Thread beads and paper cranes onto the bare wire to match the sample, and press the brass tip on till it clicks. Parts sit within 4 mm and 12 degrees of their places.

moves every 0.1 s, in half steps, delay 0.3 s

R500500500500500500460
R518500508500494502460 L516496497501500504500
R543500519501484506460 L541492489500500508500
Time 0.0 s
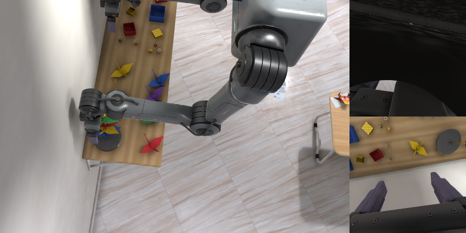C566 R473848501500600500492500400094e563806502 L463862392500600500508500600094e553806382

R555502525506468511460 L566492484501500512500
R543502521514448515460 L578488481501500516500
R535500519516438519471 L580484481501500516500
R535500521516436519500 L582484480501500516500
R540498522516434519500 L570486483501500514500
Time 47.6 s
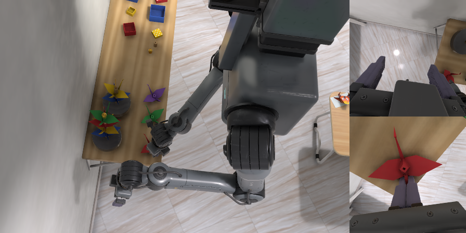C566 R521921392498600503576500565005e578820444 L485868339480598502509500600094e587818332

R497468503
R490432510500502500500
R475410528500514500500
R461402545500526500500
R447400559500532500500
R442402564500534498500
R440404564502536498500
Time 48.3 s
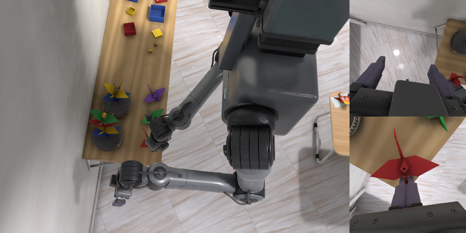C566 R517906396497600502580501560005e581821453 L485868339480598502509500600094e587818332

R440404564502536500500
R440404564500534500500e456498532
R441406566500534500500e450496531
R437416567500532500500
R435432569502526498500
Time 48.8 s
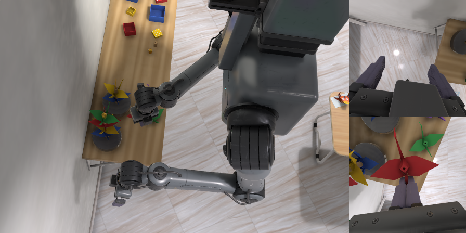C566 R501879413498600503595501531005e574821462 L485868339479598502509500600094e587818332

R445460559502516498500
R459482546
R479496525
hold
hold
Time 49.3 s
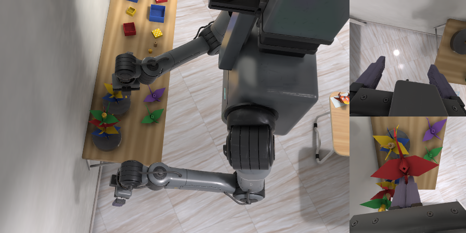C566 R485861430500600503600500508005e564819465 L485868339479598502509500600094e587818332

hold
R483500514
R467502528
R469506525
R481512516
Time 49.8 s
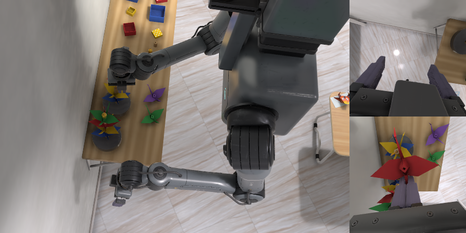C566 R483861432500600503600500509005e563819465 L485868339480598502509500600094e587818332

R492516508
R497518503
R500524500
R500528500
R500532500
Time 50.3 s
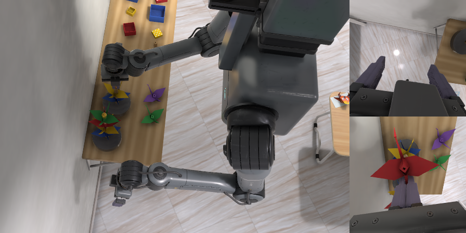C566 R477864437500600503600500509005e561819462 L485868339480598502509500600094e587818332

R500540500
R500554498
R500564498
R500552500
R500532500500500502511
